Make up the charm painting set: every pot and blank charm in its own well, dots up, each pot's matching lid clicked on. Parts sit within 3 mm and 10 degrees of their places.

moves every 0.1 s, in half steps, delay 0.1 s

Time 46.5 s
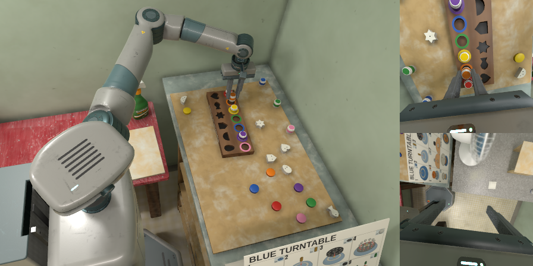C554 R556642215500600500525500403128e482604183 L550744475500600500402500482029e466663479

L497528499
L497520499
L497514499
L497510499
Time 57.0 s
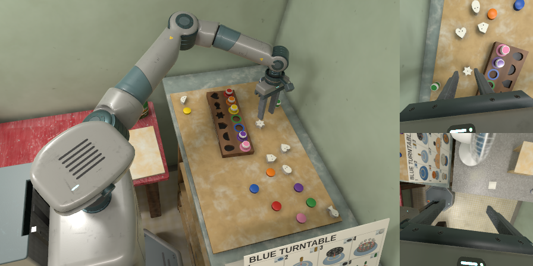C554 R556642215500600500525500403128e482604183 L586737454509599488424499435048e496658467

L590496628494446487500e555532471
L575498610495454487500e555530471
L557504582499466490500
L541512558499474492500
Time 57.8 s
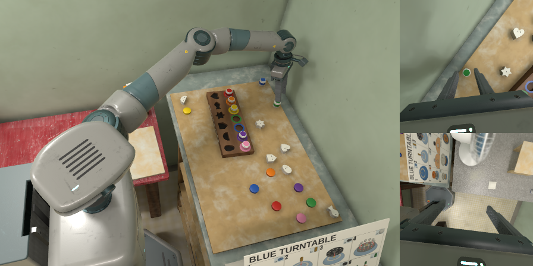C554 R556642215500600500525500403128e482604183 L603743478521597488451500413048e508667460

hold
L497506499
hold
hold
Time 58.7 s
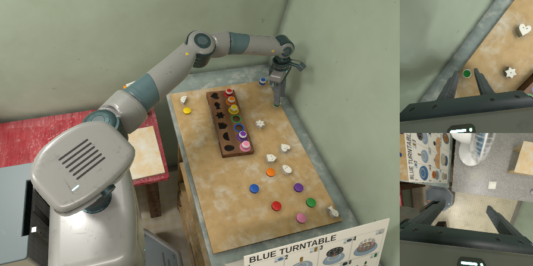C554 R556642215500600500525500403128e482604183 L603748478521597489451500413048e508670461

L497528499
L497520499
hold
L497502499499500498478
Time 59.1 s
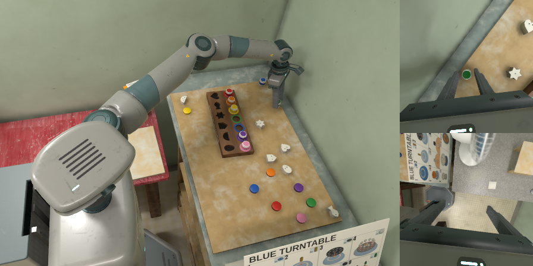C554 R556642215500600500525500403128e482604183 L603752478521597489451500413048e508672461

hold
hold
L498498501
hold
L498498501500500500496
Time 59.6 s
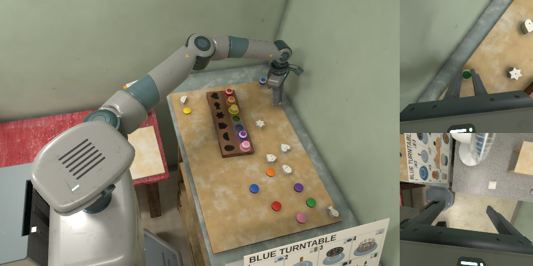C554 R556642215500600500525500403128e482604183 L603752478521597488451500413029e508672461

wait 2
L490486495500504500500
L479470488500510500500
L448438471500526500500
L412414452500544500500
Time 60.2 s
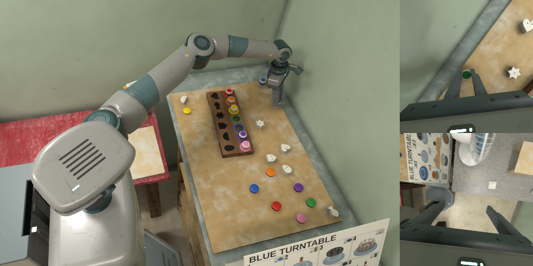C554 R556642215500600500525500403128e482604183 L600748476521597487446500416029e505669463

L376418432500560500500
L353440421498572501500e378464558
L346470415497576503500e386484549
L350488418497576503500e395494540
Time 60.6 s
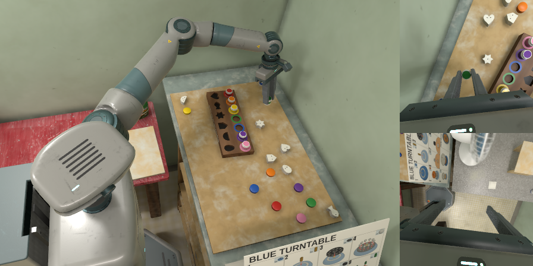C554 R555642215500600500525500403128e482604183 L582738466517597483423502437029e484662473

L367496427497568503500
L386498437499560503500
L412498452499546503500
L435498465499532503500
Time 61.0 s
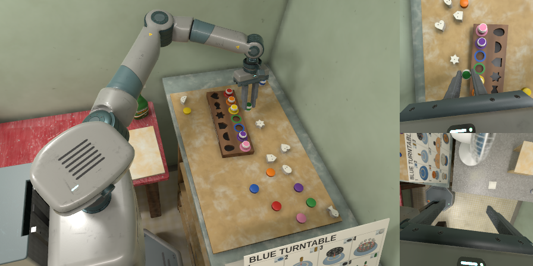C554 R556642215500600500525500403128e482604183 L561737454508597478405501470029e470663478

L461498479499520503500
L479500488
L490504495
L495510498
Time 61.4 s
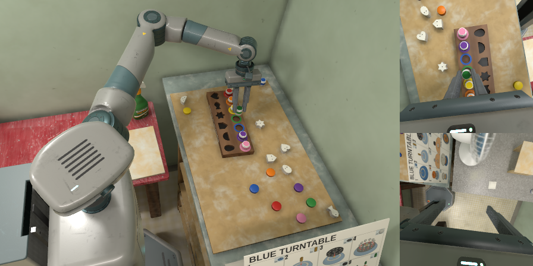C554 R556642215500600500525500403128e482604183 L555737451504597476402500481029e468664479

hold
hold
hold
hold
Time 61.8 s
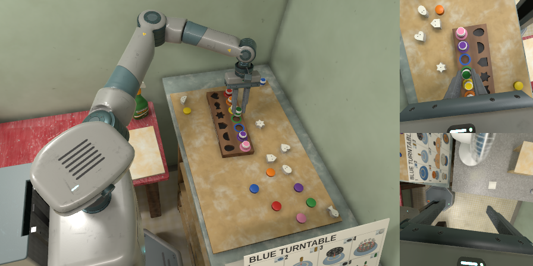C554 R556642215500600500525500403128e482604183 L554738451504597476402500481029e468664479

hold
hold
L499498498
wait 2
L499510498
L497522497
L497534497
L497536499
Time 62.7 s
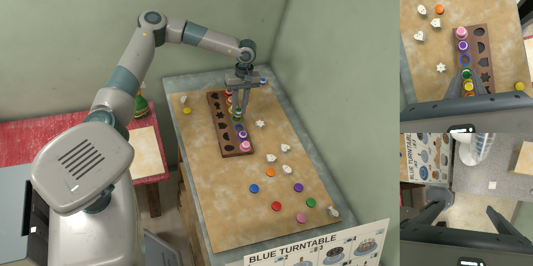C554 R556642215500600500525500403128e482604183 L554741451504597476402500481029e468665479

L497532499499500498500
L497528499
L497522499
L500516500
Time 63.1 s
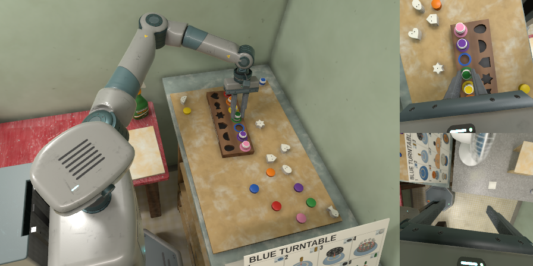C554 R556642215500600500525500403128e482604183 L554746450505597476402500481029e468668479

hold
hold
hold
L497500499500500500510
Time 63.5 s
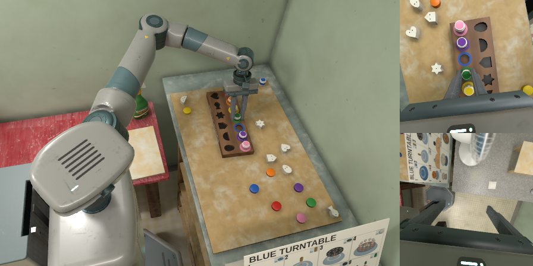C554 R555642215500600500525500403128e482604183 L554748450505597476402500481029e468668479

L497498499502500499508
L497492499507500502500
L498482501514500504500e517480494
L497472499525500504500e524466490
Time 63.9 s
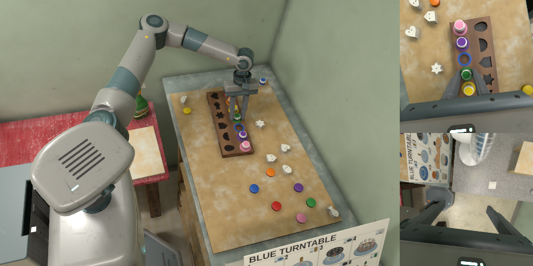C554 R556642215500600500525500403128e482604183 L554747451504598479402500481037e469667479

L499464498532500506500
L499464498534500505500
L500466500527498506500
L502468506516494503500
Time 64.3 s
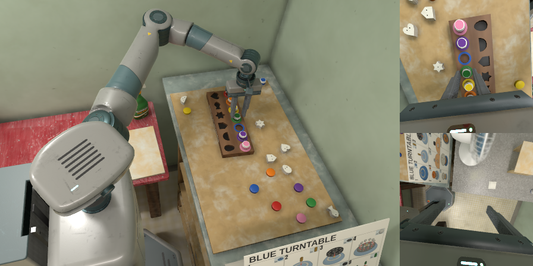C554 R556642215500600500525500403128e482604183 L555742450501600496402500481037e473661477

L506468517507486502500
L522472541497468499500
L538480567493446498500
L556490595490422495500
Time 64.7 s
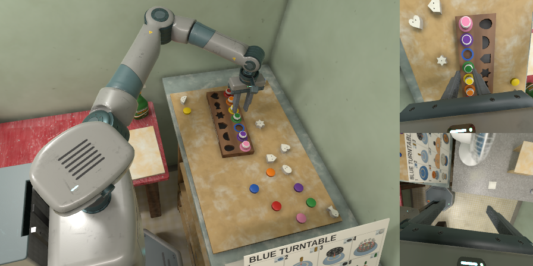C554 R555642215500600500525500403128e482604183 L558737456501600498406500466037e475659476

L566496613489406493511e529506492
L572498624490398491500e532504489
L575496627492394488500
L575496629493394485500
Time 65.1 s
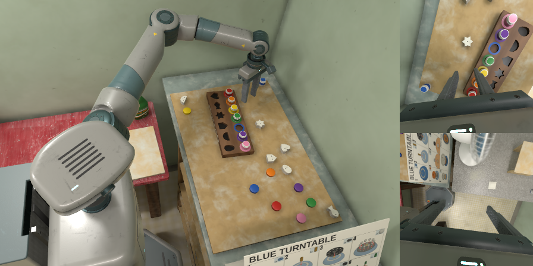C554 R556642215500600500525500403128e482604183 L569737475507600493438499421048e480660475

L576496630497394484500
L573496627499396485500
L571496622501402485500
L562496608502414487500
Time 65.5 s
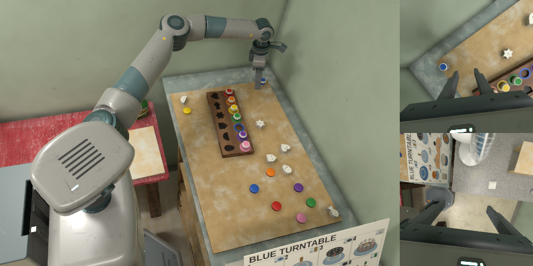C554 R556642215500600500525500403128e482604183 L582737496517598498493499400048e489663471

L552498592504426488500
L540502569505444490500
L529510547504460492500
L516528528502476495500
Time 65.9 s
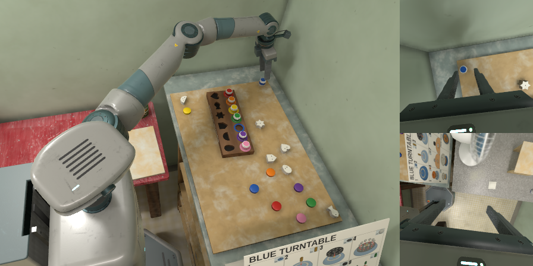C554 R556642215500600500525500403128e482604183 L590738510522597507531499405048e499666466

L507540515503486497500
L502540506
L499530503
L498516501
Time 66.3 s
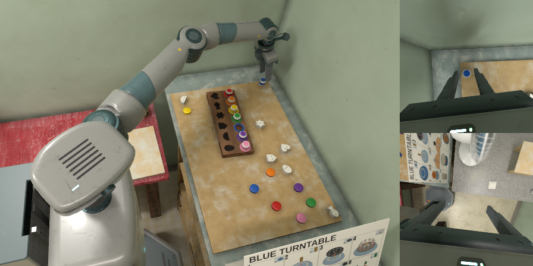C554 R556642215500600500525500403128e482604183 L591744512523597509535500406048e501669466

hold
hold
hold
L497508499
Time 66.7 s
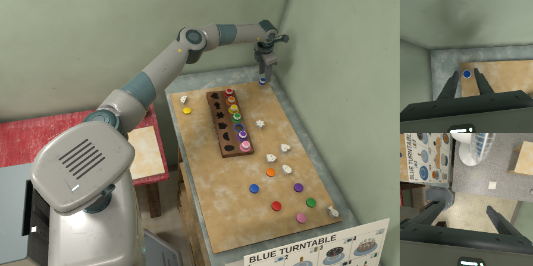C554 R556642215500600500525500403128e482604183 L591745512523597509535500406048e501670466

L497518499
L497530499
L499532498
L499528498
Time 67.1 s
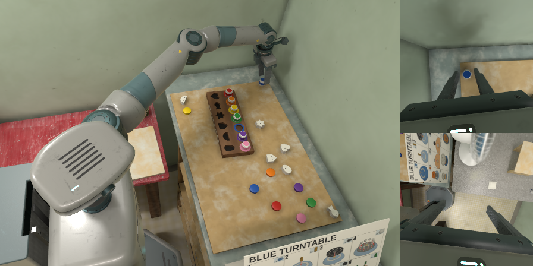C554 R556642215500600500525500403128e482604183 L591750512523597509535500406048e501672466

L497520497
L497510499
L497502499500500500478
hold
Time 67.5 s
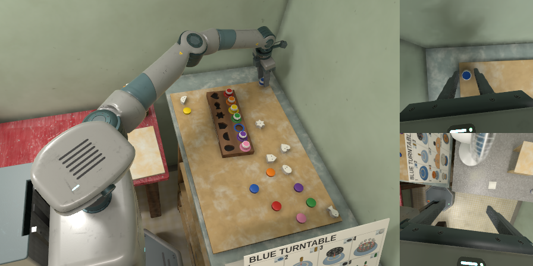C554 R556642215500600500525500403128e482604183 L591752512523597509535500406039e501674466

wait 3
L497498499500500500496
hold
hold
L495484491500506500500e496486499
L488468479500514500500
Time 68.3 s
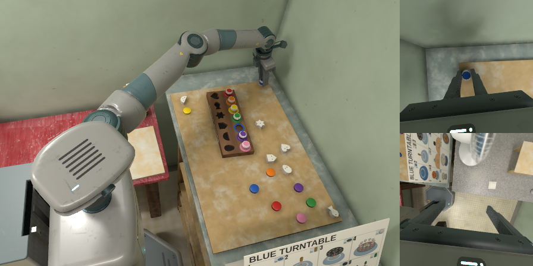C554 R556642215500600500525500403128e482604183 L591751511523597508534500406029e501673466

L476436449500534500500
L458416415500556500500
L443420382498578501500
L431442361498594501500
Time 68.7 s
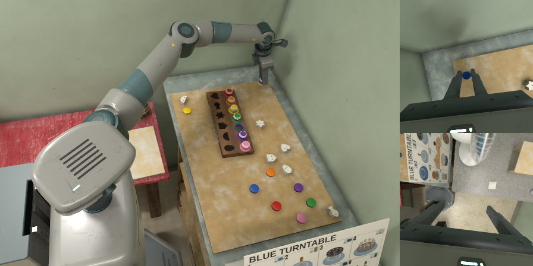C554 R555642215500600500525500403128e482604183 L584739497524597502502501400029e489664472

L427470347498604501500
L426486344498608501500e431496526
L425496342496608501500e447500518
L425498342497606503500
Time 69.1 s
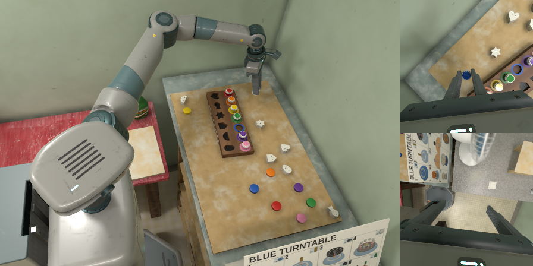C554 R556642215500600500525500403128e482604183 L574737475522597489451502413029e475663477

L424498346497604503500
L430498355498600501500
L435498372498588501500
L446498392498576501500
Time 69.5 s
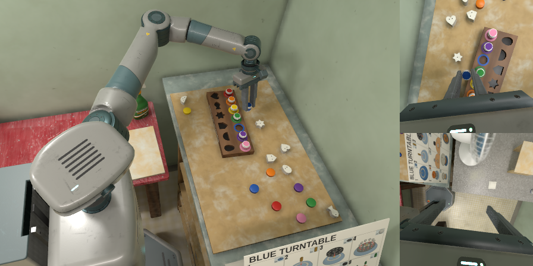C554 R555642215500600500525500403128e482604183 L563737451512597480412501453029e471663478

L457498417499558503500e511494496
L469498441499542503500
L481498464499524503500
L489502480498512501500
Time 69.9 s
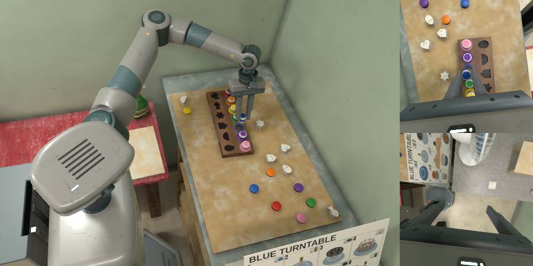C554 R556642215500600500525500403128e482604183 L557737439505597477402500480029e472663478

L495506491
L497510497
hold
hold
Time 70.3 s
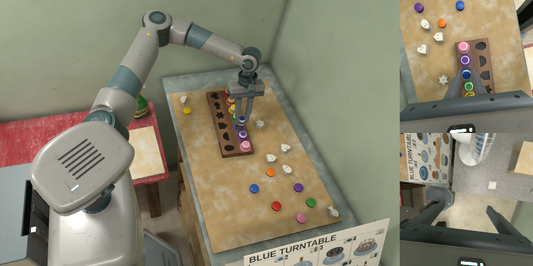C554 R556642215500600500525500403128e482604183 L557738438505597476402500481029e472663478

hold
hold
L497510499
L497522499
L497534499
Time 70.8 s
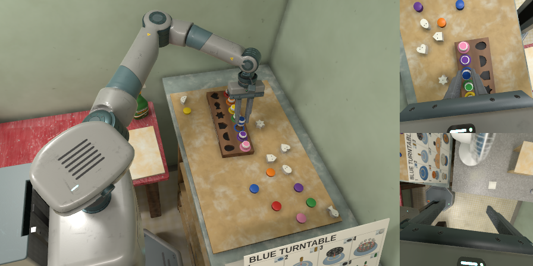C554 R555642215500600500525500403128e482604183 L557741438505597476402500481029e472664478

L497536499
L497534499
L497528499
L498520501
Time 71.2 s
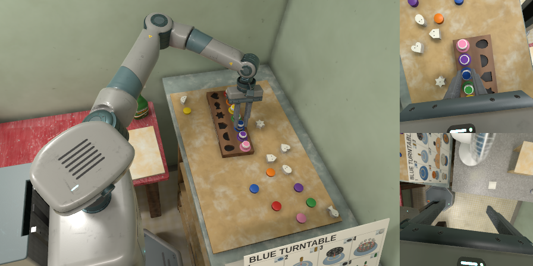C554 R556642215500600500525500403128e482604183 L557746438505597476402500481029e473666478

L498516501
hold
hold
hold
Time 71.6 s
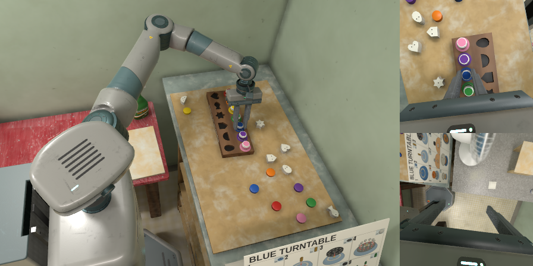C554 R555642215500600500525500403128e482604183 L557748438505597476402500481029e473667478

L497500499500500500510
L497498499503500501508
L497492499507500502500
L499482498514500504500
L499472498525500504500e529464486
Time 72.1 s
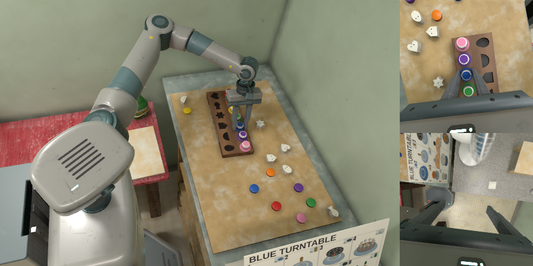C554 R556642215500600500525500403128e482604183 L556748438504597478402500481037e474666477

L499464498532500506500
L498464501534500505500
L500468500527500506500
L506468498518502502500
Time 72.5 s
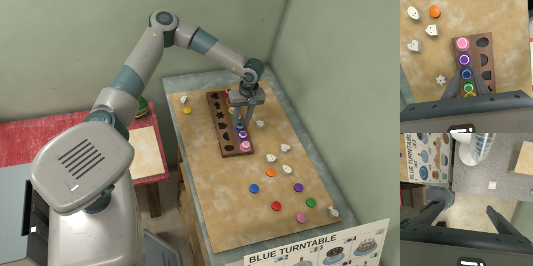C554 R556642215500600500525500403128e482604183 L557743438501600495402500481037e480659475

L517466494509504501500
L546472480502510499500
L578482467500516500517
L613490453500524500500
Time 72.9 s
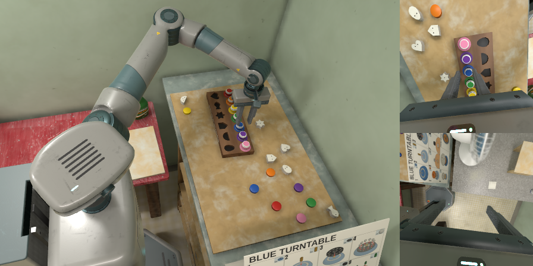C554 R555642215500600500525500403128e482604183 L561738437500600500401500485037e487657471

L633496444500528500500e632490423
L641498442500530500500e632498415
L636498441499528498500e624504411
L620498449501524497500
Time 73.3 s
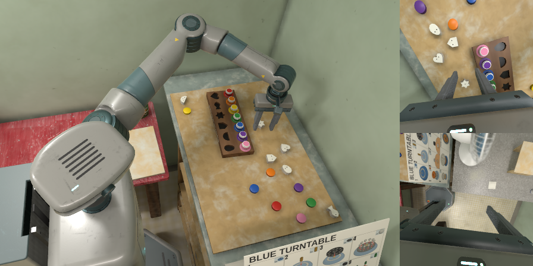C554 R556642215500600500525500403128e482604183 L586737427499600500400499502054e508656458

L602502457501520497500
L576516468501516497500
L554532479499512498500
L532550489499508498500
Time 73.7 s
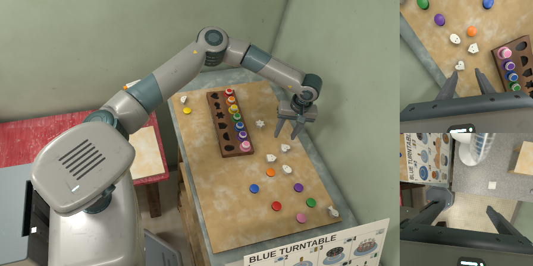C554 R556642214500600500525500403128e482604183 L601740420499600500401499512054e521659447

L517558494
L506550498
L500534500
hold
